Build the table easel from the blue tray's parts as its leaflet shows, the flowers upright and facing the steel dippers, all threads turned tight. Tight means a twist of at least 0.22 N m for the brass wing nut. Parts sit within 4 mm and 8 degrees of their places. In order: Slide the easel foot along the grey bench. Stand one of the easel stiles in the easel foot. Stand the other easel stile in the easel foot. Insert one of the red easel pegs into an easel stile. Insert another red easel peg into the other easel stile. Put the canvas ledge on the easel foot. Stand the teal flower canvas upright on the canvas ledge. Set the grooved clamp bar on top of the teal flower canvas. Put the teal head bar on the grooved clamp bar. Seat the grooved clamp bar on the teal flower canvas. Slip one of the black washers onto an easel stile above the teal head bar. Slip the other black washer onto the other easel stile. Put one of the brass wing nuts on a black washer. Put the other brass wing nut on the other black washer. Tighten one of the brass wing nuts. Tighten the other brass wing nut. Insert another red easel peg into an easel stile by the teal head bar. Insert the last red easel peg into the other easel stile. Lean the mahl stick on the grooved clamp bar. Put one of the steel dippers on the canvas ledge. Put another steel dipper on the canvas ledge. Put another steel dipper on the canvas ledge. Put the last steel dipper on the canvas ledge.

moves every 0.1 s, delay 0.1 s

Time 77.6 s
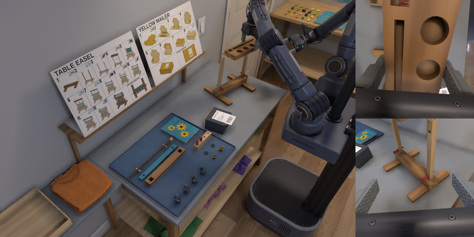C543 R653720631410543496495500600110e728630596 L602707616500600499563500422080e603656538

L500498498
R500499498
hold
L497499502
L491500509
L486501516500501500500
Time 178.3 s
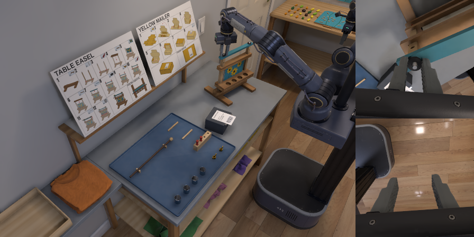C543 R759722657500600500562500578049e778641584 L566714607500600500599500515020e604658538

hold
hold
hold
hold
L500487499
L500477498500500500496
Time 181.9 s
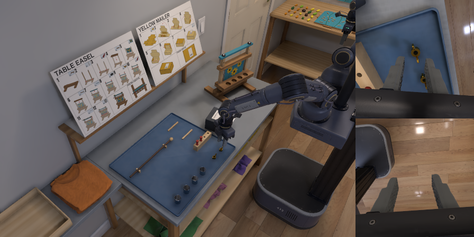C543 R759722657500600500562500578049e778641585 L556776495500600500548500413030e610667469

hold
hold
L501499501500501500500
L501501500e500503497
L501512501500500500500e496510497
L501523501e491516498
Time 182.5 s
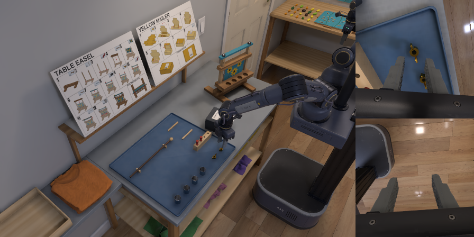C543 R759722657500600500562500578049e778641585 L556778495500600500548500412030e609668468

L500526501
L500523500
L501514500
hold
hold
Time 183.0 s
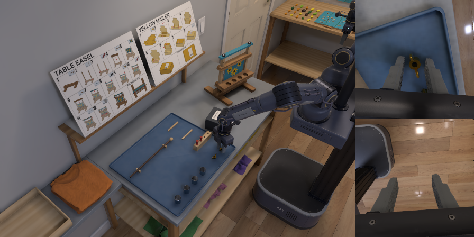C543 R759722657500600500562500578049e778641585 L556788496500600500548500412030e605674468

L500499500500500500470
L500499500
hold
hold
hold
hold
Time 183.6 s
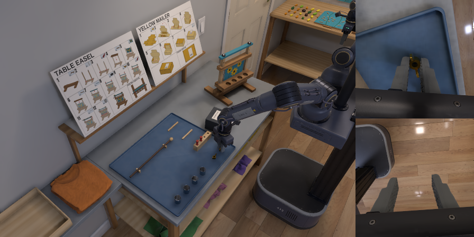C543 R759722657500600500562500578049e778641585 L556787496500600500548500412015e605674468

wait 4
L500499501
hold
hold
hold
L501487500
L501476501
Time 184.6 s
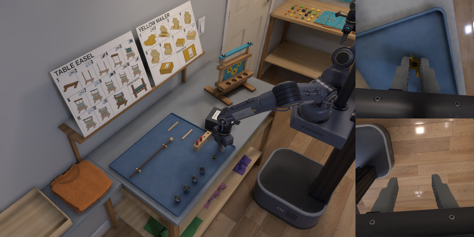C543 R759722657500600500562500578049e778641585 L556786496500600500548500412015e606673468

L502473506
L504478513500500499500
L507476526
L509472537500501498500
L511469544
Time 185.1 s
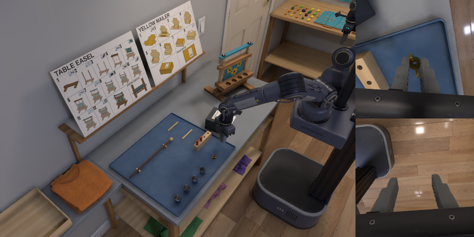C543 R759722657500600500562500578049e778641584 L559773505501600500548499412015e609664473

L512469547500500498500
L513469547499499498500e500486518
L512469548500499498500
L512470546500498499500
L512471546500497499500
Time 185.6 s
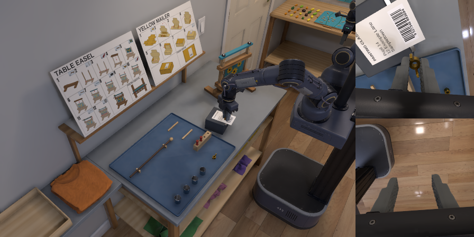C543 R759722657500600500562500578049e778641584 L565757530503600499549498413015e609656483

L513471548500497499500
L513471548500496499500
L514470548500495499500
L514471547500495499500
L514471547500495500500
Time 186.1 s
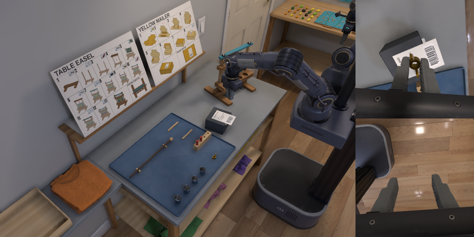C543 R759722657500600500562500578049e778641584 L572742555505600499556497417015e608652495

L515472547500494500500e494499524
L516472547500493500500e494500525
L516474546500493500500
L517474548500493501500
L518474547500492501500
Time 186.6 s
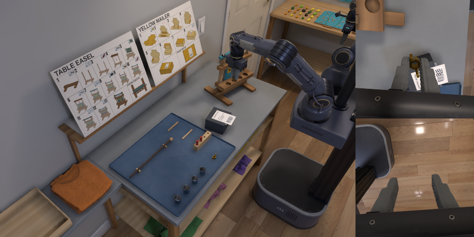C543 R759722657500600500562500578049e778641584 L580728580504600499565496424015e606651509

L519475546500492501500
L519475547501492501500
L520477547501492502500
L521477547500492502500
L522478547500493501500e504506542
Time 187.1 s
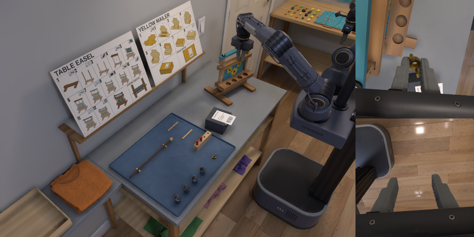C543 R759722657500600500562500578049e778641584 L591715605502600500576498435015e607651529

L522480546500493501500e506507542
L523482547501494501500e511507544
L524483547501494502500e516508546
L524485546501495502500e518510547
L524488545501495501500
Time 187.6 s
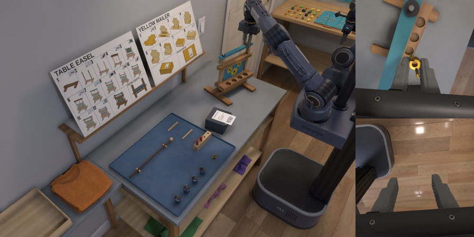C543 R759722657500600500562500578049e778641584 L603706630500600500583500444015e614656552

L521493538501496501500
L517499530500497501500
L512505520500498501500
L508509513501498500500
L504506506
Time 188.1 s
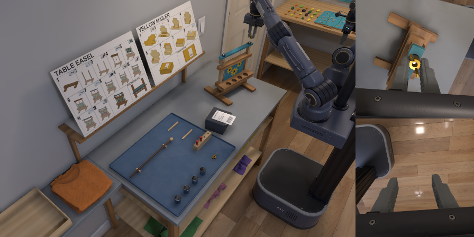C543 R759722657500600500562500578049e778641584 L611706645499600500586501448015e622662568

hold
hold
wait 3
L500499497
hold
hold
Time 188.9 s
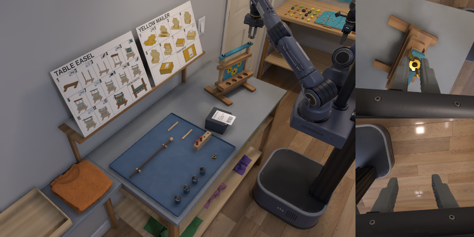C543 R759722657500600500562500578049e778641585 L611707645499600501586501449015e622662568

hold
L496503491500501500500
L492507485499502500500
L492509486
L497509494500501500500
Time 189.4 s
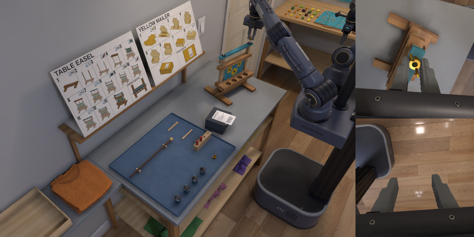C543 R759722657500600500562500578049e778641584 L609709641499600500585501447015e619661564

hold
L500501499
hold
hold
L500501498500500500515
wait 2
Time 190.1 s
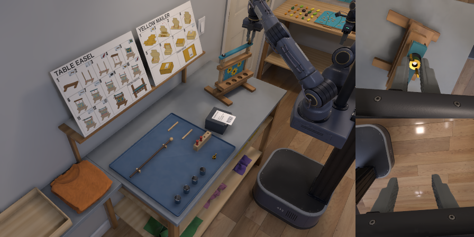C543 R759722657500600500562500578049e778641585 L609711641499600500585501447015e618661563

hold
hold
hold
L501491499
L501478499
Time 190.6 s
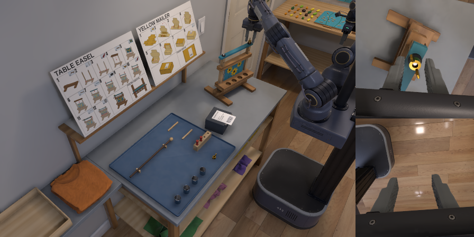C543 R759722657500600500562500578049e778641585 L609710641499600500585501447030e618661564

L500473497500498500500
L499479493500495500500
L496489485500490500500
L491497474500485500500
L487501463501482500500e483485461
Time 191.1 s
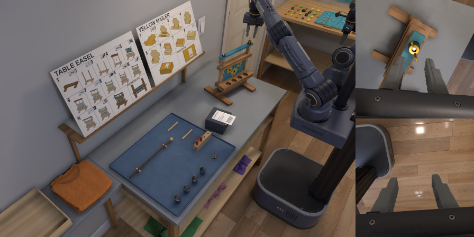C543 R759722657500600500562500578049e778641585 L607702636499600500591501459030e619656559

L484505456501481499500
L483508451500480499500
L483510451500481499500
L483512450500480499500
L482514450500480500500
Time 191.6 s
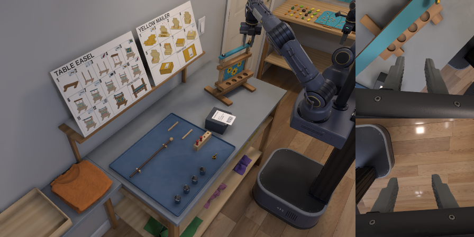C543 R759722657500600500562500578049e778641585 L598707612500600501600500493030e613648534

L483515452500481500500
L483516454500481499500
L483518455499480499500
L483519456499480500500
L483520456499480500500e505495472
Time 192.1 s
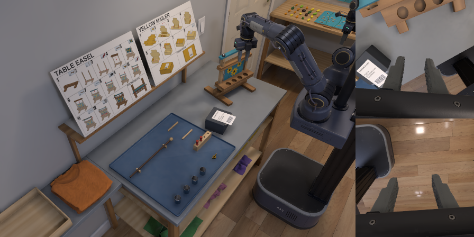C543 R759722657500600500562500578049e778641585 L588716588500600500596500529030e615642516

L484520458500481500500
L484521458500480500500
L485522459500480500500
L485522460500480500500
L484523460499480500500
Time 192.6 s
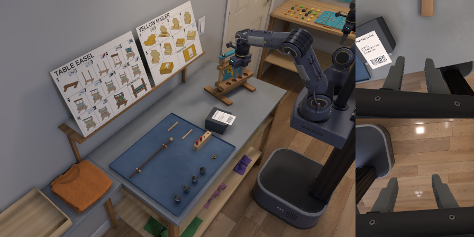C543 R759722657500600500562500578049e778641585 L579728567500600500579499561030e618640505

L484523461499480500500
L485524461500480500500
L485524460500480500500
L485524460500481500500
L485525460499481501500
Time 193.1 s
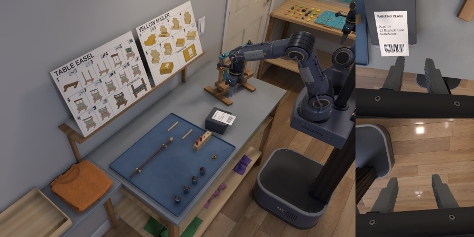C543 R759722657500600500562500578049e778641585 L571741546501600500552500585030e619641500

L485525460499480501500
L484524460500480500500
L483525458500480500500
L484525458500481500500e490512488
L485524458500481501500
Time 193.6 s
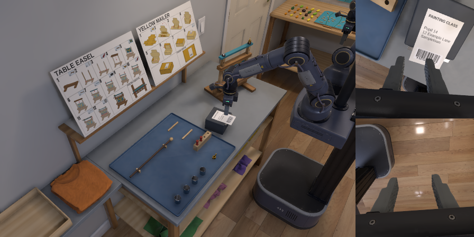C543 R759722657500600500562500578049e778641585 L562754525501600500519500598030e614646496

L484524456500480501500
L484524455500480500500
L484523454500480500500
L483523453500480501500
L484522455500481501500
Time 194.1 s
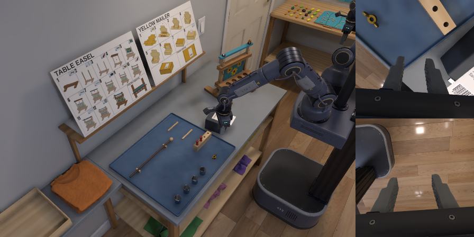C543 R759722657500600500562500578049e778641585 L553767502500600500483500598030e608654490

L485520457500482500500
L488516465500484500500
L492512474500487500500
L495508483500491500500
L496506487499492500500
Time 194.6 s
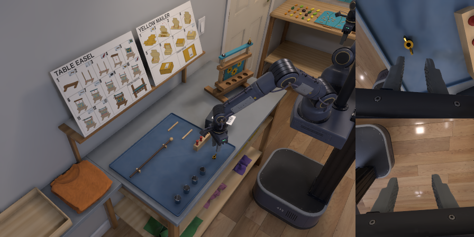C543 R759722657500600500562500578049e778641585 L547775485501600501458500591030e603662485

L498505491500493500500
hold
L500500499500499501500
L500499501
hold
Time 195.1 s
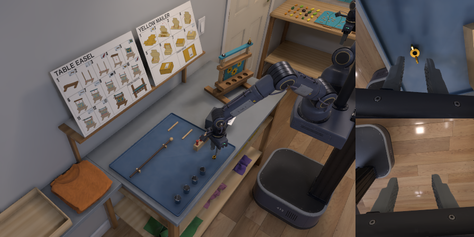C543 R759722657500600500562500578049e778641585 L546777483500600501452500588030e602664484

L501505500
L501517500e494511497
L501525500499500500500e491516496
L500525501e490517498
L500518500
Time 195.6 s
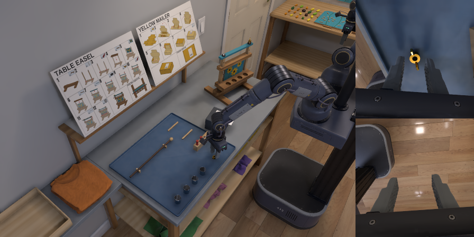C543 R759722657500600500562500578049e778641585 L546785483500600500452500588030e599669484

L501508500
hold
hold
L501499500500500500470
hold
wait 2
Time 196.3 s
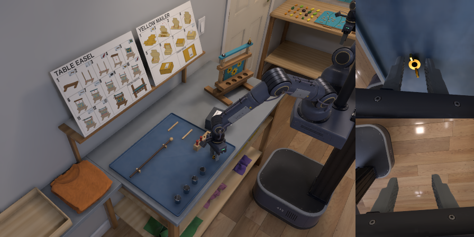C543 R759722657500600500562500578049e778641585 L546787483500600500452500588030e598670483

hold
hold
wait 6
L501499501
hold
hold
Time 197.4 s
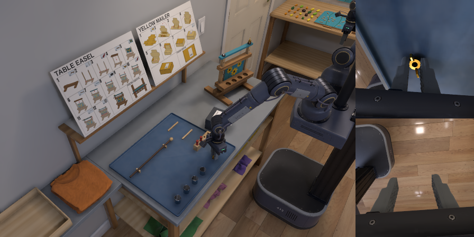C543 R759722657500600500562500578049e778641585 L546787483500600500452500588015e598670484

hold
R483497498500495500486 L500487500
R465494496500489500500 L501475501
R452492495500485500500 L501473507
R447491494500483500500 L504477514501499500500
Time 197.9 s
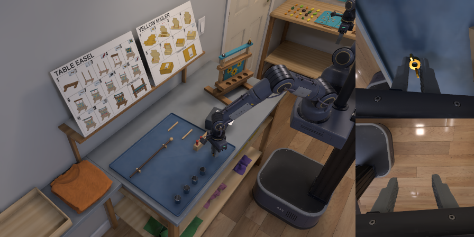C543 R747720655501600500551499586049e778640587 L547780484500600500452500588015e601665484

R444491494500482500500 L506475526501497499500
R445492494499483501500 L507469537501496499500
R446492495499483501500 L508465545501496500500
R450493496500485501500 L508464545501496500500
R458494497500487501500 L507463545501495500500
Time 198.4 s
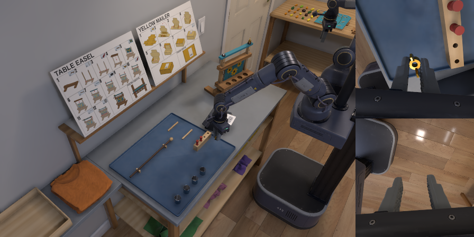C543 R718715653501600500523499597035e771636600 L550764503500600501446499584015e607653493

R467495497499489501500 L505463543500495500500
R465495497499488501500 L504461544500495500500
R459494497500487501500 L504462542500494500500
R451493497500484501500 L502464540500494500500
R447493496500482501500 L502468536500495500500
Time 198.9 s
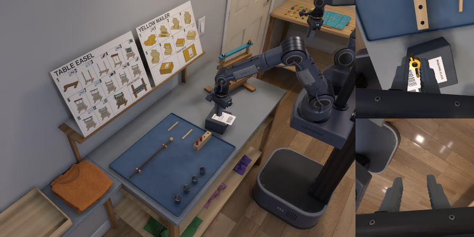C543 R696713652501600500499500600035e759632611 L552745526500600501438499578015e614644501

R445493495500482501500 L501475529500496500500
R445492494500482501500 L502479524499496500500
R444491494500481501500 L502476529499495501500
R446492494500482501500 L502472538500494501500e501498511
R446492493500483501500 L503470545500494501500
